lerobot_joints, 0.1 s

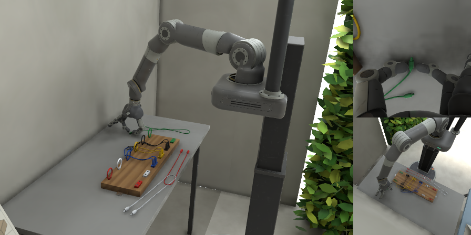R joints 20 78 -4 70 5 29 -29, 670 -244 10, 12 -2 -99, 98 -17 12, 18, tips 0 -21 158, 30 124 158, 0 19 160, -30 124 157. Torso joints 976. Base. Camera -93 1482 851, 26 -89 -37, -95 -30 6
{"j1.pos": 19.7, "j2.pos": 78.5, "j3.pos": -4.2, "j4.pos": 70.4, "j5.pos": 4.9, "j6.pos": 28.9, "j7.pos": -28.7, "grip.pos": 11, "thumb_x.pos": 0.0, "thumb_y.pos": -21.4, "thumb_z.pos": 157.8, "index_x.pos": 30.3, "index_y.pos": 123.7, "index_z.pos": 157.8, "middle_x.pos": 0.0, "middle_y.pos": 19.4, "middle_z.pos": 160.3, "ring_x.pos": -30.3, "ring_y.pos": 124.2, "ring_z.pos": 157.3, "t1.pos": 975.8, "forward.pos": 0.0, "left.pos": 0.0, "turn_left.pos": 0.0}

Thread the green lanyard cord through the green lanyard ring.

{"j1.pos": 19.7, "j2.pos": 78.1, "j3.pos": -4.2, "j4.pos": 70.7, "j5.pos": 4.8, "j6.pos": 28.9, "j7.pos": -28.7, "grip.pos": 12, "thumb_x.pos": 0.0, "thumb_y.pos": -21.6, "thumb_z.pos": 158.0, "index_x.pos": 30.3, "index_y.pos": 123.9, "index_z.pos": 157.6, "middle_x.pos": 0.0, "middle_y.pos": 19.5, "middle_z.pos": 160.2, "ring_x.pos": -30.3, "ring_y.pos": 124.9, "ring_z.pos": 156.6, "t1.pos": 975.8, "forward.pos": 0.0, "left.pos": 0.0, "turn_left.pos": 0.0}
